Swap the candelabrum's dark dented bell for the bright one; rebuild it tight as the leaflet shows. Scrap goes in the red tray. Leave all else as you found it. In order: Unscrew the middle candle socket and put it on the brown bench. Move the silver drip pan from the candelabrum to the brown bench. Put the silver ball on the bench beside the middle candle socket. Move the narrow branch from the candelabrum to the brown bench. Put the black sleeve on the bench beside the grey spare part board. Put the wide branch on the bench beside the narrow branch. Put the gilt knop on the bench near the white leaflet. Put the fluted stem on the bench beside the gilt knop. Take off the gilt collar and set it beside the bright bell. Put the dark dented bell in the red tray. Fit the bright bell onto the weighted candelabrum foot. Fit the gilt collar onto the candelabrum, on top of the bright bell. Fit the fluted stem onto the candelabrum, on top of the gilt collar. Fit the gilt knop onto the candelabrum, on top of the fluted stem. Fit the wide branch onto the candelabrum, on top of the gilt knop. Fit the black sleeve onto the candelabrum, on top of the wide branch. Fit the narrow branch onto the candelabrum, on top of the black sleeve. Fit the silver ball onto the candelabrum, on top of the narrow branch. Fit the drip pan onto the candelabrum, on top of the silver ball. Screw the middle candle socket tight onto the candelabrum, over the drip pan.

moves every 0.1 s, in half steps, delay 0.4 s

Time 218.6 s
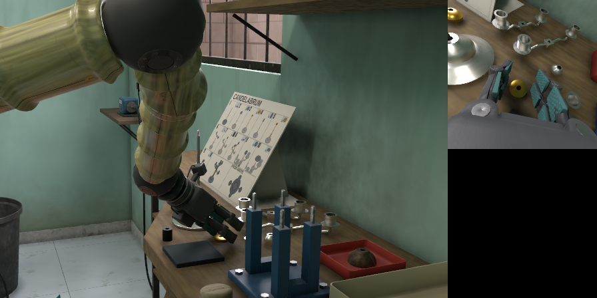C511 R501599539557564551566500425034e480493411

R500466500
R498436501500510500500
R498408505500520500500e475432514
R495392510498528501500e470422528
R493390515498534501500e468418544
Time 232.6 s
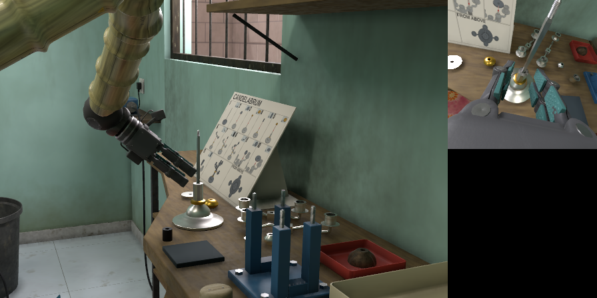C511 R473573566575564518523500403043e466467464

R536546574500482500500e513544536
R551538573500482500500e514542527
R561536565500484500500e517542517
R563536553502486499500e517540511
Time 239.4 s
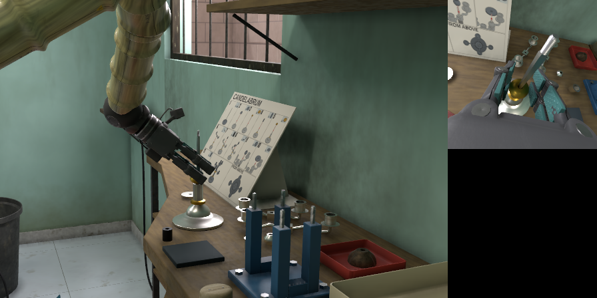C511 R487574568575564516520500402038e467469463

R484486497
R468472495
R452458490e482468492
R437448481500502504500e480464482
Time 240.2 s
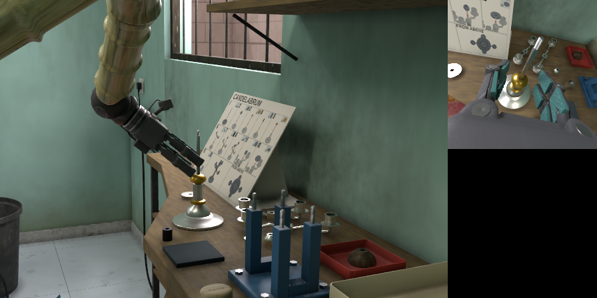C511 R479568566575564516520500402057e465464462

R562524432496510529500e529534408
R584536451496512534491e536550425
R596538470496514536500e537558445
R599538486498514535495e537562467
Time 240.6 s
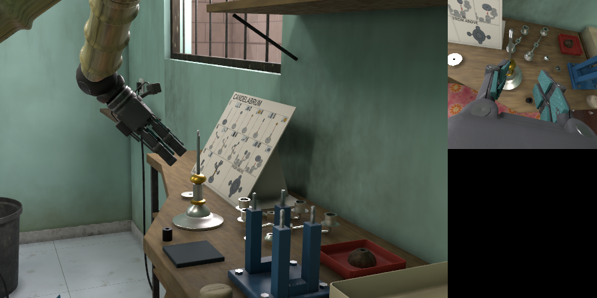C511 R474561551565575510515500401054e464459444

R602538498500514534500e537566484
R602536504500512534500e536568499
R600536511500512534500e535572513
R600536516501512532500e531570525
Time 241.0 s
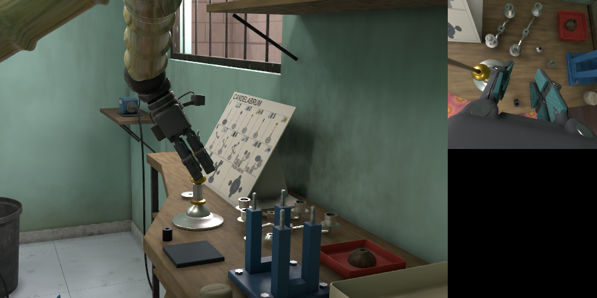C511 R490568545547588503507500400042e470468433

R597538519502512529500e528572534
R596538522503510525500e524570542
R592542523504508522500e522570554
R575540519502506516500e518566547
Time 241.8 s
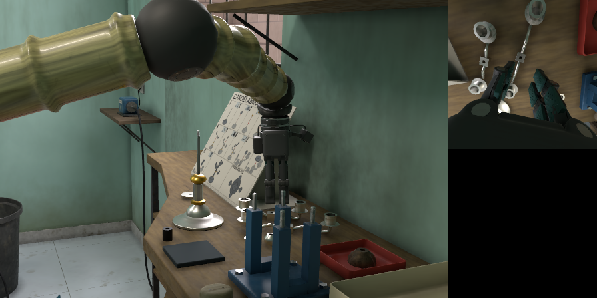C511 R533584551503600500490500401040e483498442

hold
hold
hold
hold
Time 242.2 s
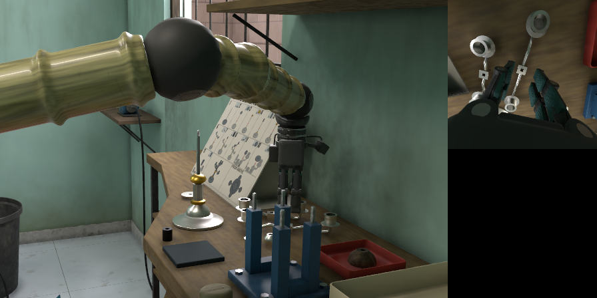C511 R538588553499600500489500401040e485505448

R499498503
hold
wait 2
R499512498
R499526498
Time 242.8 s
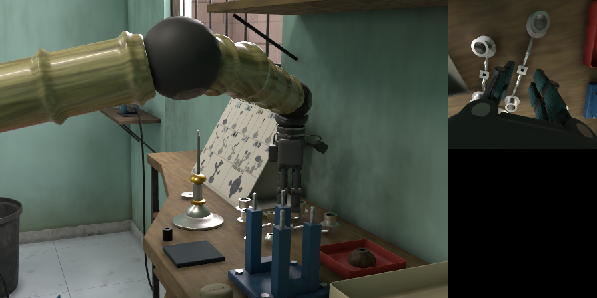C511 R538588553500600500489500401040e485505448

R499542498500502500500
R500550500
R500546500
R500532500
R500516500
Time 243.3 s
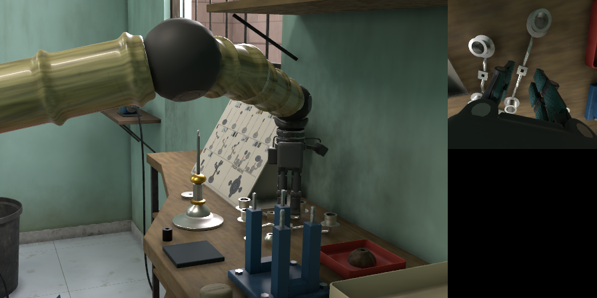C511 R538592553500600500489500401040e485507448

hold
hold
R498498501500500500477
hold
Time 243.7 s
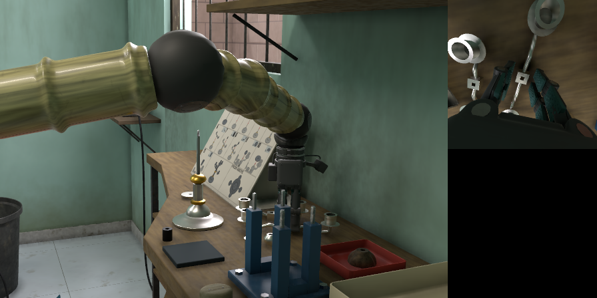C511 R538601553500600500488500401040e486510449

hold
hold
R500498500
R500484500500500500493e500500494
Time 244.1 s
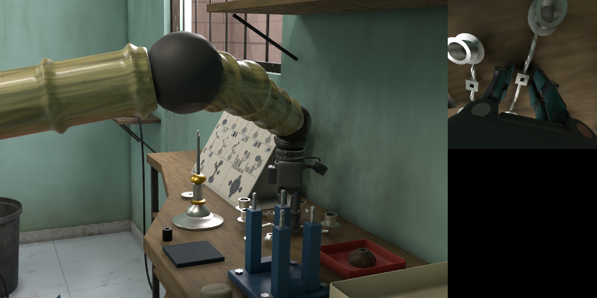C511 R538601553500600500488500401035e486510449

R497468499
R482442492500508500504
R462422484500516500500
R444416476500522500500e488440451
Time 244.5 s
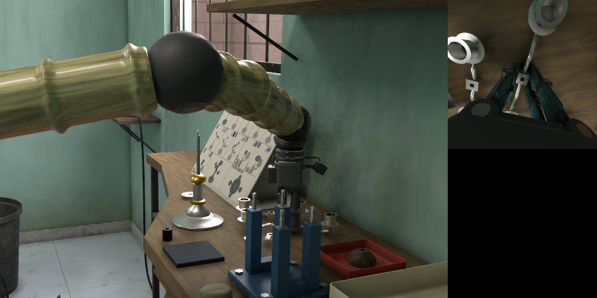C511 R538600553500600500488500401022e486510449

R432422472500526500500e486442445
R426430472501530502500e482440447
R422432474499534503500e480442452
R421432476499536503500
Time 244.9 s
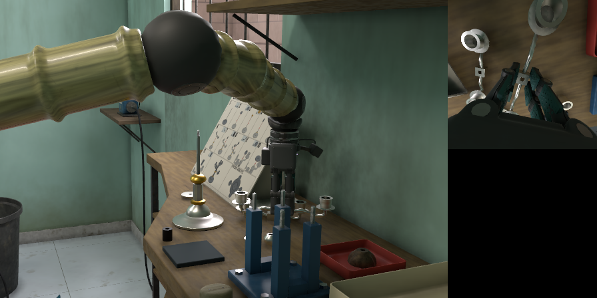C511 R532588550500600500480500402022e484503445

R421432478499536503500
R423432484499536503500
R424432490498536501500e474448478
R426430502498536501500
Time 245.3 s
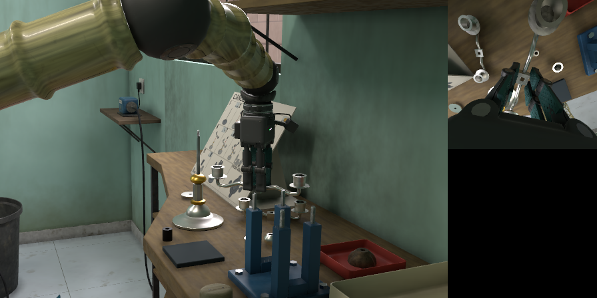C511 R517573544501600501458501409022e481490433

R431430515501536502500
R437426532501536502500
R446426548501534502500e474452540
R460432569498534501500e476458562
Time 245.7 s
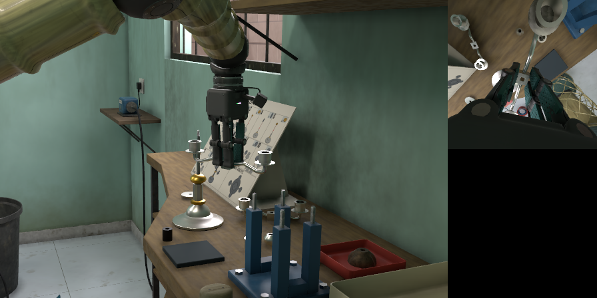C511 R501559541501600500436501423022e475478426

R473444583498532501500e480468578
R486466589500526500500
R495486583502520499500
R500510556502514499500
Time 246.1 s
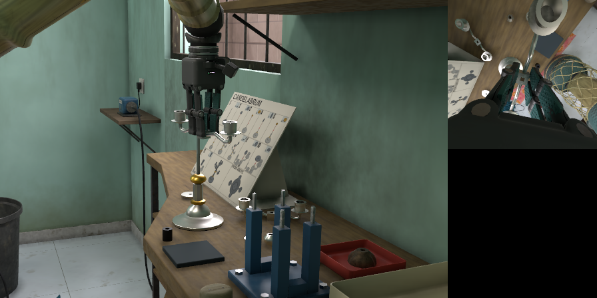C511 R487542550500600500416500446022e468464433

R500522528
R500516506502502499500
R500504500
hold
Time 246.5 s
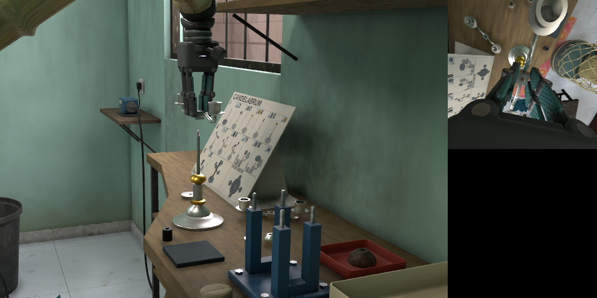C511 R485537566500600500409500459022e465461447

hold
R500500500
R500504500
R498508501
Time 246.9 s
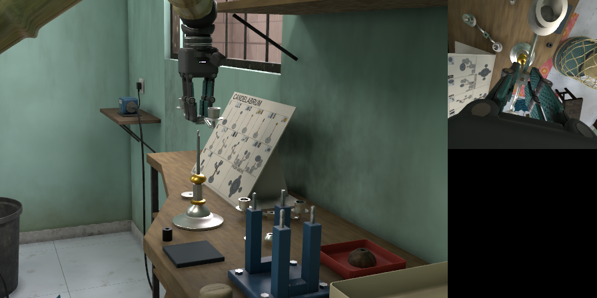C511 R485540568500600500408500461022e465462450

R498510501
R498510501
R500510500e506510500
R500510500
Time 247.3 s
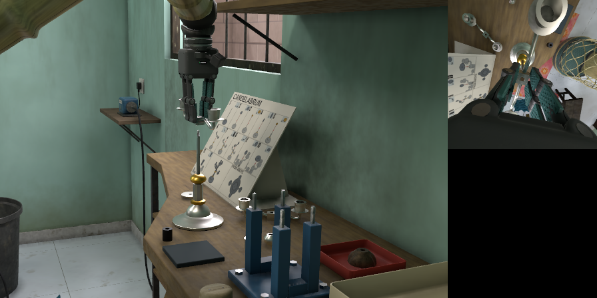C511 R485541568500600500408500460022e465462451

R500510500
R498510501
R498510501
R500510500
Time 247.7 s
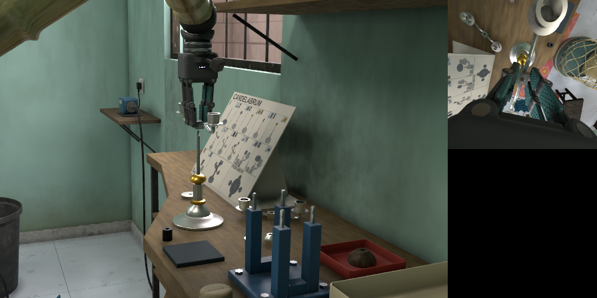C511 R485544568500600500408500460022e466463451

R500510500
R500510500
R498510501
R497510499
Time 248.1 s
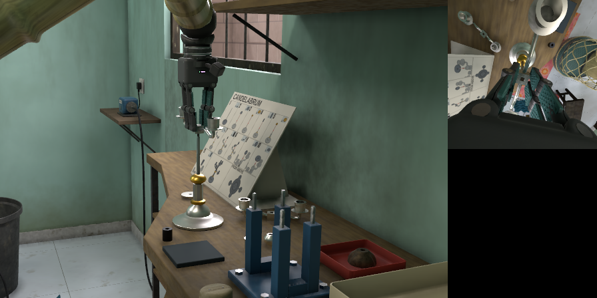C511 R485546568500600500408500460022e467464451

R499508498
R500504500
hold
hold
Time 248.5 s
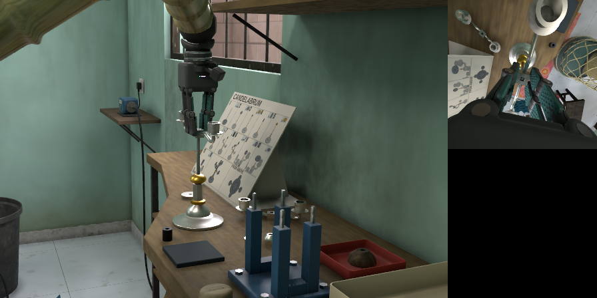C511 R485549568500600500408500460022e467465451

R498502501
R498518501
R500542500e512520504
R500568500e518532508
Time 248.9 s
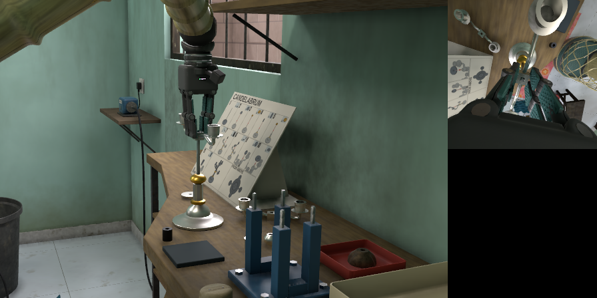C511 R485550568500600500408500460022e467465451

R500584500e519534512
R498576501e515530511
R497554499e512522508
R497526499
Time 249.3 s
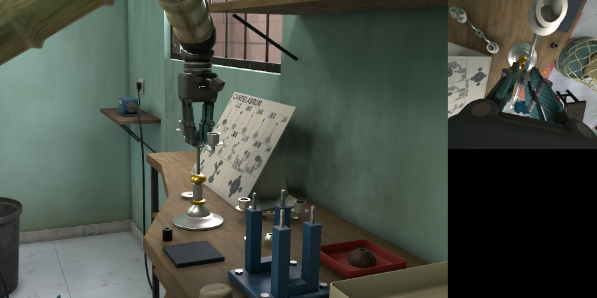C511 R485558568500600500408500460022e469469452

hold
hold
R498498501
hold
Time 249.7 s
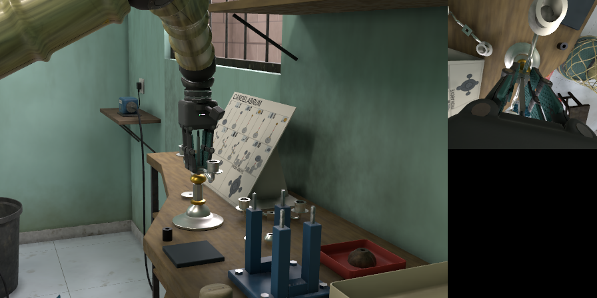C511 R485571568500600500408500460022e472474454

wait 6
R500498500500500500517
hold
hold
hold
hold
R498500501
hold
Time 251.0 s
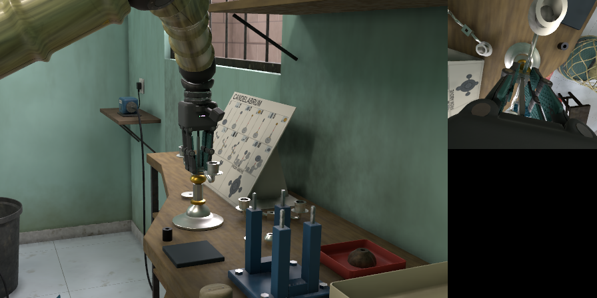C511 R485571568500600500408500460022e472474454

R500490500
R500474500
R500446500
R497418499e484470487
R500400500e482466486
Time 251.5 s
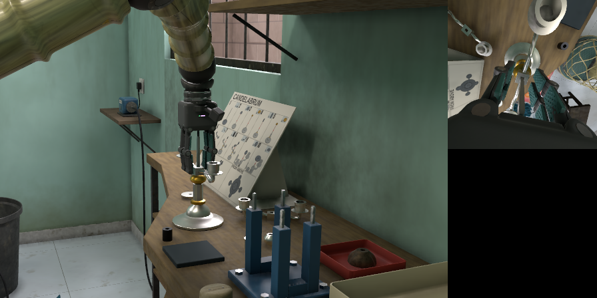C511 R485571568500600500408500461039e472474454

R499400498e481466490
R485416493e479464484
R459446481e480466475
R439484463e485472461
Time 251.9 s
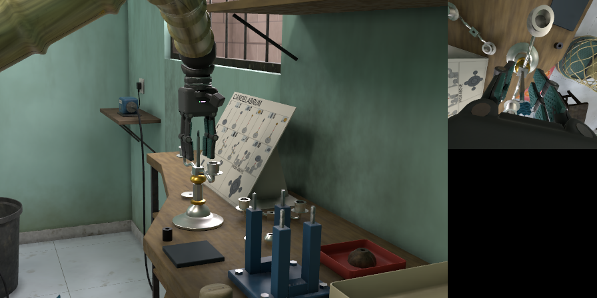C511 R485557568500600500408500461039e469468452

R432518444e493482447
R442550432e502496442
R462570429499500503497e509510443
R480584435e514520452
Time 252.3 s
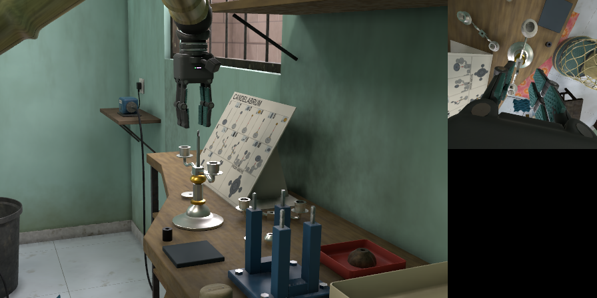C511 R481543566500600500408500460039e465462448

R493594441e520530463
R499598451e524536472
R502602461500500500500e524538485
R501606470e525540497
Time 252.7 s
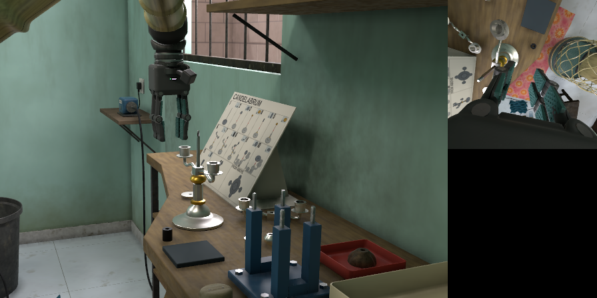C511 R470551552500600500408501461037e465460436

R501604480e524542508
R500588489e520536514
R500566496e515528516
R499536498
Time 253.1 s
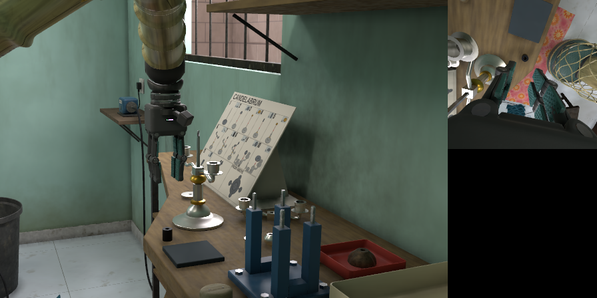C511 R469572541500600500408500461036e470467431

hold
R500500500
hold
hold
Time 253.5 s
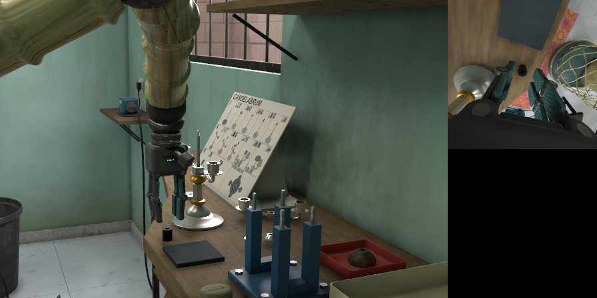C511 R470591538500600500408500461036e474475433

R498508501
R498524501
R500536500
R500538500
